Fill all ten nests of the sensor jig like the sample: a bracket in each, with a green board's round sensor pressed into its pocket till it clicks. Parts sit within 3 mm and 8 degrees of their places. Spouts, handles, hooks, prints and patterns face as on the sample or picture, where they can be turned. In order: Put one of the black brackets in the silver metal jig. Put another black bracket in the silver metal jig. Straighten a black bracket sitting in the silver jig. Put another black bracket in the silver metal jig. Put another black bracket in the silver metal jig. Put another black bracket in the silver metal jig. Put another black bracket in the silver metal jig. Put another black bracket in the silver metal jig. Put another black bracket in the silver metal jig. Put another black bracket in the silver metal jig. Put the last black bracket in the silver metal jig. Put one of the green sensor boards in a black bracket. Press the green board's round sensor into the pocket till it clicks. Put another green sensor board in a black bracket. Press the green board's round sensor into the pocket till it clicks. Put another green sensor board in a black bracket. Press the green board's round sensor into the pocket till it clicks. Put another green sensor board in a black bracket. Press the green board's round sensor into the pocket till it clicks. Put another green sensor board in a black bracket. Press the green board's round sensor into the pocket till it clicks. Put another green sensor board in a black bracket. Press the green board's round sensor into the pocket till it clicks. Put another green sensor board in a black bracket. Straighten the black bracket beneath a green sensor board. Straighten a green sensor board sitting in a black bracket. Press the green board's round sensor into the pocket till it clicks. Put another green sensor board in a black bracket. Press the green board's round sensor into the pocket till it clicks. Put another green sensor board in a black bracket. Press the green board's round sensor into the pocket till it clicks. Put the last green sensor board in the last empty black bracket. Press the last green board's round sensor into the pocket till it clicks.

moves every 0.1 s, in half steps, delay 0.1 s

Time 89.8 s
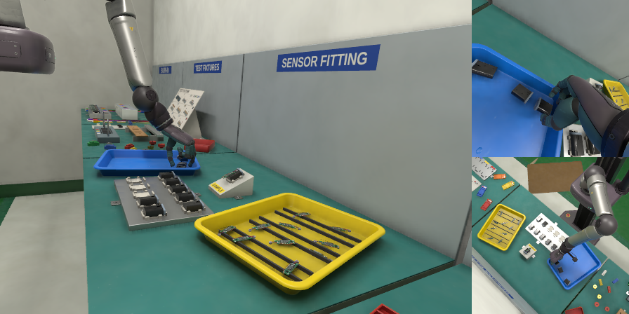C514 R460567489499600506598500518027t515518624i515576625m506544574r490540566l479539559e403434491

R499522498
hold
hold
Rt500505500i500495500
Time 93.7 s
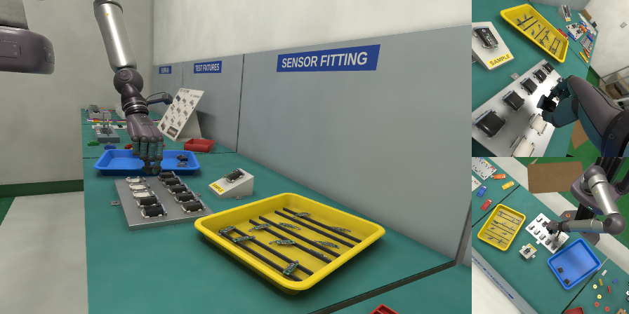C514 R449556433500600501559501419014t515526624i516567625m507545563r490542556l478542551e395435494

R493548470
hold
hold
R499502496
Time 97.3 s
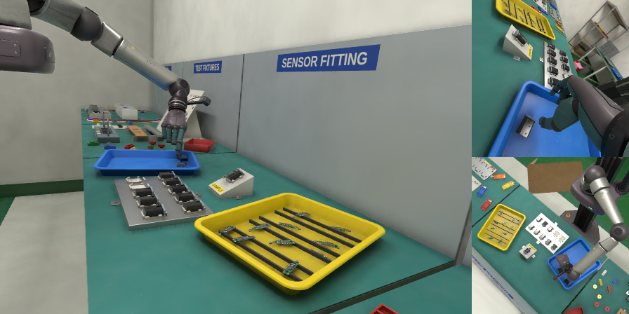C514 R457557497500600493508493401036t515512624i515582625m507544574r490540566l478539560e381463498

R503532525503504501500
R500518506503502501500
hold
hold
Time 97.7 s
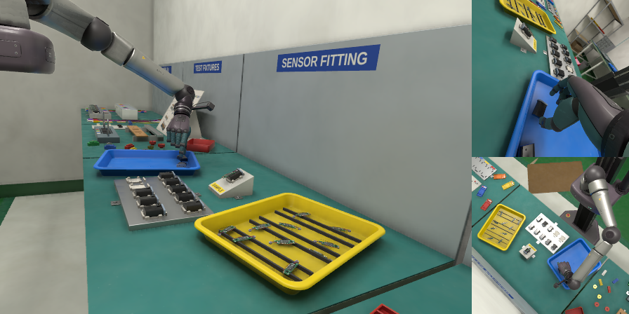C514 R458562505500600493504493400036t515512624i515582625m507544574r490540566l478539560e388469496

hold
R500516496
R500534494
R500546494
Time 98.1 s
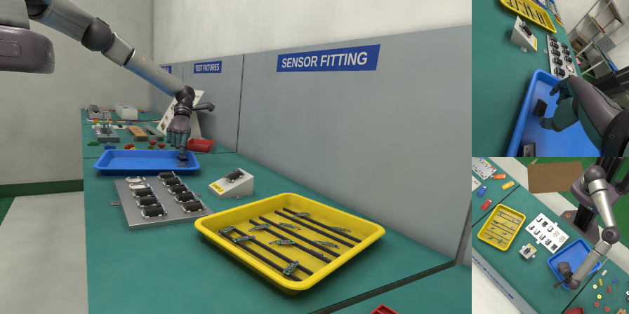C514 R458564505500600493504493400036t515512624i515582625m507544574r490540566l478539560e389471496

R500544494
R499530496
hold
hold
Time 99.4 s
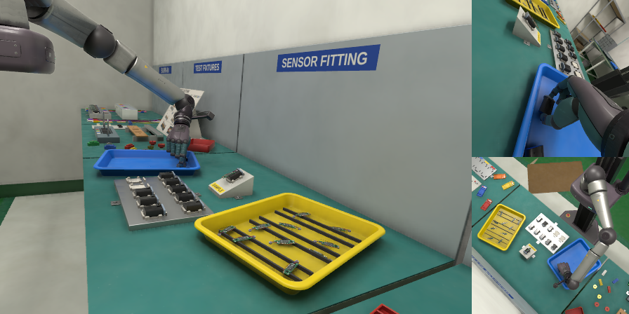C514 R458570505500600493504493400024t515519625i515572626m507544574r490540566l478539560e391475495

Rt501511498i502489498m500500497r500500497
Rt501512498l501501497
Rt501513498i501488498m500500497r500500497
Rm500500497r500500497l501500497
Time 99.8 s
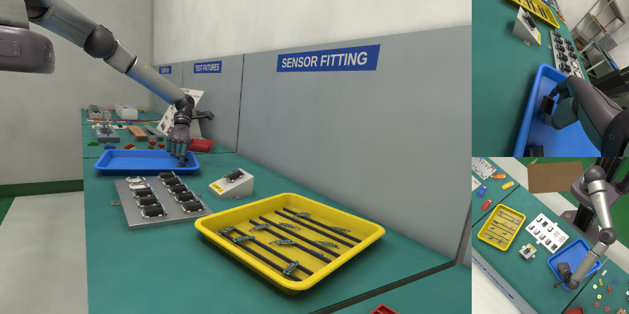C514 R458570505500600493504493400023t515520624i515572626m507544571r490540563l479539557e391475495

Ri501488497m500500497r500500497l500500498
Rt501512498m500500497r500500497l500500498
Rm500500497r500500497l500500498
hold
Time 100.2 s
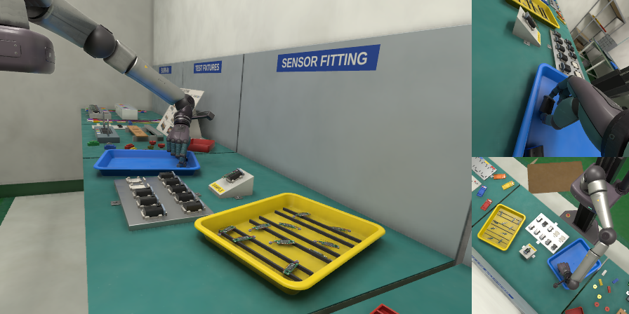C514 R458570505500600493504493400022t515520624i515571625m507544567r490540560l479540554e391475495

R499488498m500500497r500501498l500501498
R499472498
R497444491500494500500
R493416475500482500500m500501499r499501499l500501499
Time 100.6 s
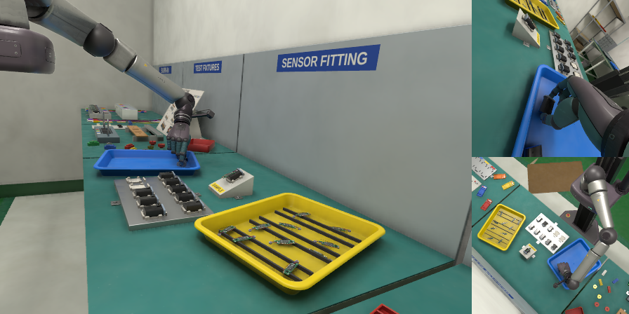C514 R458568505500600493503493400022t515520624i515571625m507544564r490541558l478541552e390473495

R487416454501462502500e408428517
R482440430501442504500e386438510
R478470412501428504500r500501499e381454501
R477488404501422504500
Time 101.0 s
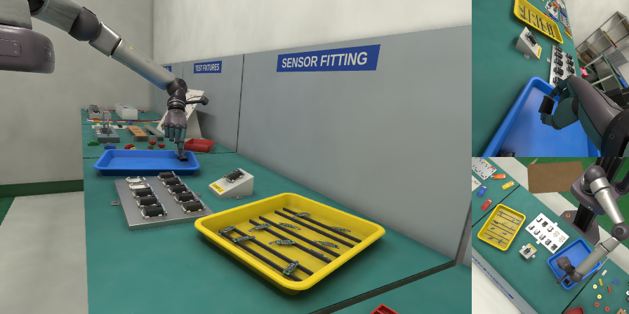C514 R456556497500600495527495404023t515520624i515571625m507545563r490541557l478541551e377462498

R476494402501418504500
R476498400501418504500
R476500400501418504500
R476500400503418501500
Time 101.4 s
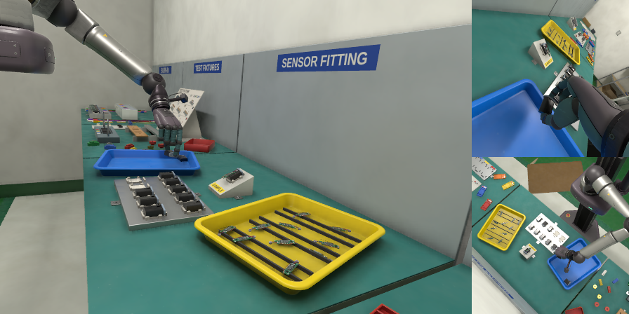C514 R452555481499600496568498427023t515520624i515571625m507545563r490542556l478541551e361453497

R478498400503418501500
R478496400502418499500
R478496401502418499500
R478496406502418499500e681444471
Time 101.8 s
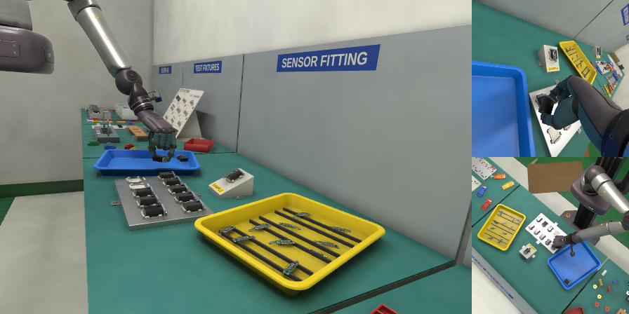C514 R448555464499600496594499466023t515520624i515571625m507545563r490542556l478541551e371435496

R477496410504418500500e662496472
R474498412505418502500e637544479
R472508412505420502500e621588487
R475522415505426502500e608626487
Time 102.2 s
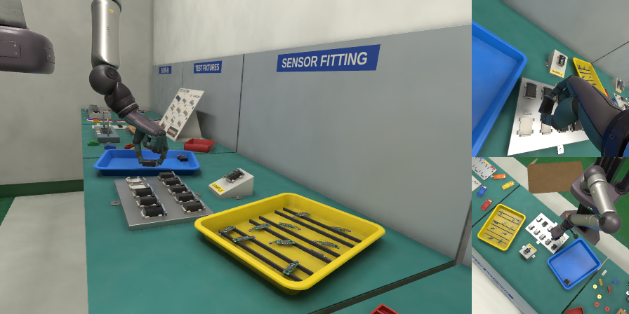C514 R444555447501600497598500520023t515520624i515571625m507545563r490542556l478541551e405434491

R479536431505442502500e581636489
R488546455504464500500
R494542479
R499528492502494499500
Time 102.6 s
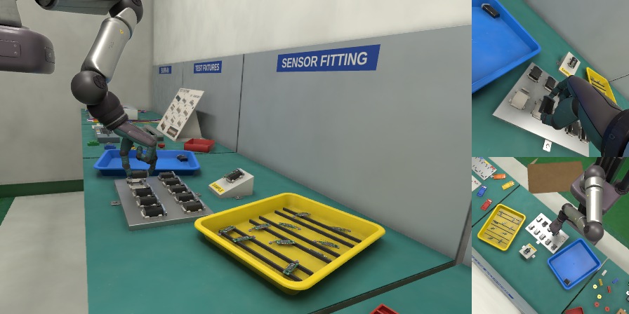C514 R441561439500600499590500544023t515520624i515571625m507545563r490542556l478541551e415451489

hold
hold
hold
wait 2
R499506498
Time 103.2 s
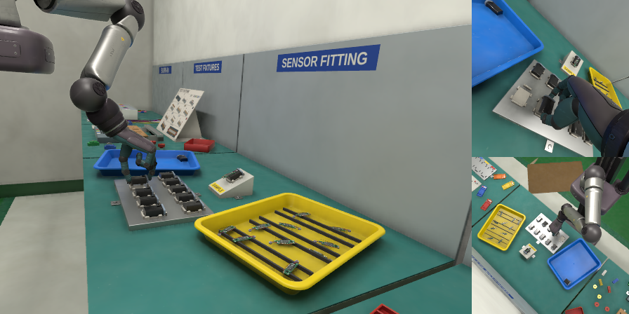C514 R441564438500600500589500546023t515520624i515571625m507545563r490542556l478541551e416456489

R497512499500502500500
R497518499
R499516498t500509498i501491498r500501500
R499510498t500503500i500497500
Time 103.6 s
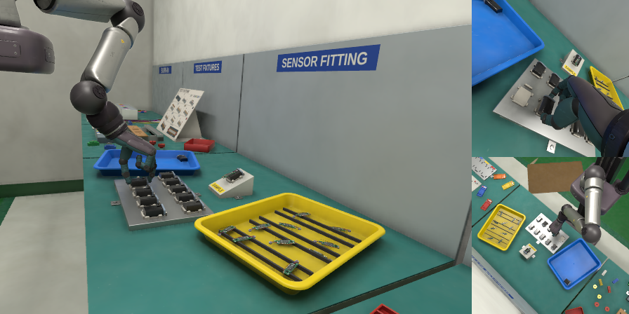C514 R441566438500600500589500545023t515520624i515572625m507545563r490542556l478541551e416457489

Rt500499500i500501500r500499500
Rt500497500i500503500r500499500
Rt500496500i500504500
hold
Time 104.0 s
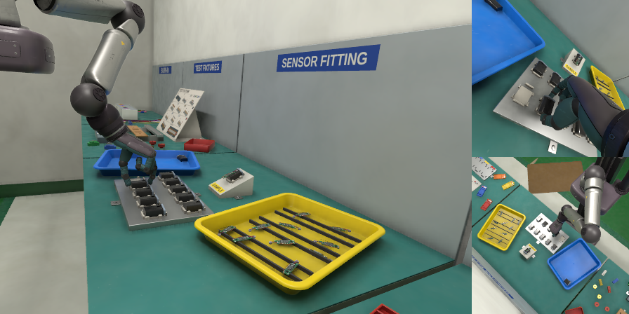C514 R441567438500600500589500545028t515517624i515575625m507545563r490542556l478541551e416458488

Ri500503500m500499503r500499502l500499501
Rm500500506r500499504l500499503
R499496498m500500506
R499482498m499500506r500499506l501499506
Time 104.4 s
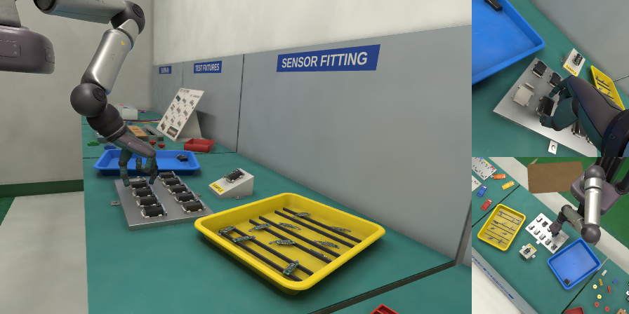C514 R441567438500600500589500545031t515515625i515577625m507544567r490541559l478540553e416458488

R501462502m499499505l501499504
R502446523t500501500m500499504r500500504l500500503e472434510
R505440554502498499500i500499500r500500503l500500502
R510454596505498496500t501506499i501494499r500500501
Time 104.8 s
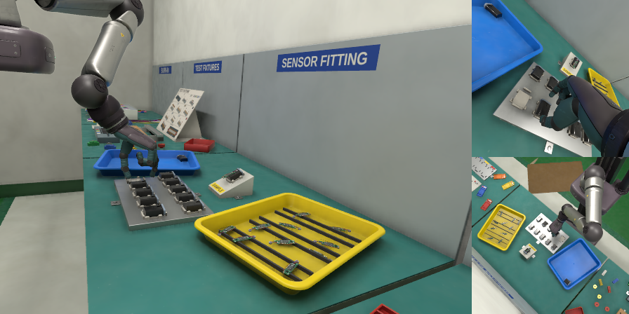C514 R442561441500600500589500545030t515516625i515578625m506544573r490540564l478540558e415453489

R514474629507498495500t500501500i500499500m500500501r500500501e416406516
R516492652507498495500t500505500i500496500m499500500
R517498660507500495500t500499500i500502500
R517498662507500495500i500501500
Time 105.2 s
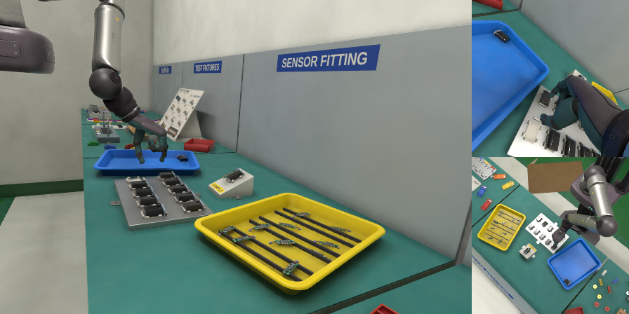C514 R444556462502600503589496546024t515519624i515574625m506543574r490540566l478539559e403437492

R517498660506500493500m500500501e426468506
R517498660506498493500e431484509
R515498661506498493500e433498510
R517498660509498495500e444508510
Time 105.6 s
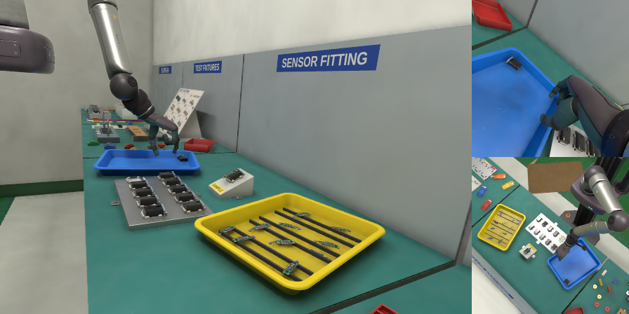C514 R448556494506600507588491546027t515518624i515576625m506543575r490540566l478539559e388429493

R516498658509498495500
R516500652509498495500
R514506640507498495500
R510518601
